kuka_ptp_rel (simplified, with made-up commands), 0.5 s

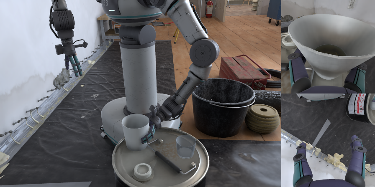R joints 118 -9 40 95 -53 -40 -17, 327 10 555, -1 0 -100, 1 100 0, 83, tips 0 -50 96, 8 49 97, -8 49 97. L joints 166 136 -54 76 -103 55 62, 248 265 374, 97 -4 -25, -4 -100 0, 83, tips 0 57 92, 8 -39 97, -8 -37 97. Torso joints 16. Camera 616 758 822, -56 -71 -43, -77 64 -4

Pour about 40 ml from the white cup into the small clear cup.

L: GRIP(59.1)
L: SET_thumb({thumb_x 0.0, thumb_y -22.3, thumb_z 8.6})
L: SET_index({index_x 0.0, index_y 14.3, index_z 1.0})
L: SET_middle({middle_x 0.0, middle_y 11.6, middle_z 0.3})
